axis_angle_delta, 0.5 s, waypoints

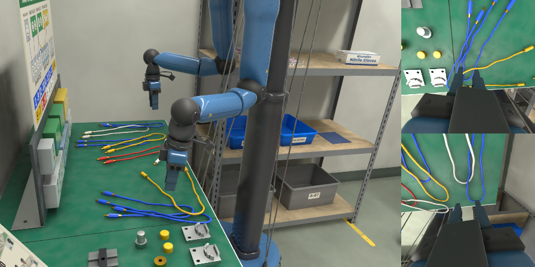R 291 -307 117, -6 -1 -100, 9 -100 0, 33. L 349 359 111, 12 -9 -99, -19 -98 7, 24. Base. Camera 528 1146 613, -29 -87 -39, -96 28 7

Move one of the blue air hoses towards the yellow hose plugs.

right position: -1.8 0.3 -2.0; rotation: -0.03 0.65 -0.76 6.7
left position: 4.1 -1.4 2.0; rotation: -0.08 -0.56 -0.83 20.6
base: 0.0 0.0 0.0
